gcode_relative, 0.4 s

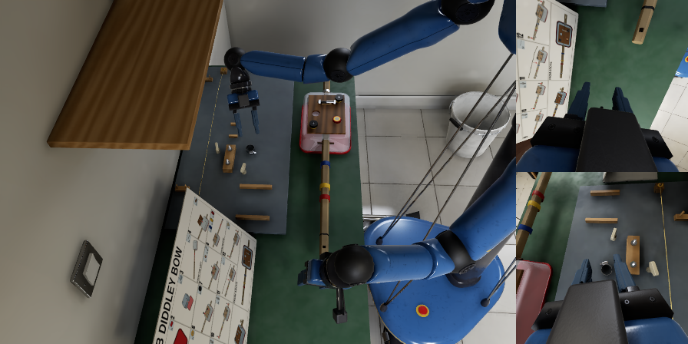R 623 -305 97, 0 71 -71, 100 0 0, 43. L 547 233 137, 27 -29 -92, -92 20 -34, 44. Base. Camera 666 638 1142, -4 -60 -80, -98 16 -8

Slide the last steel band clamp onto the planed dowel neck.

T1 G91 G1 X0.7 Y-0.1 Z-27.0
T2 G91 G1 X0.0 Y0.2 Z-26.3
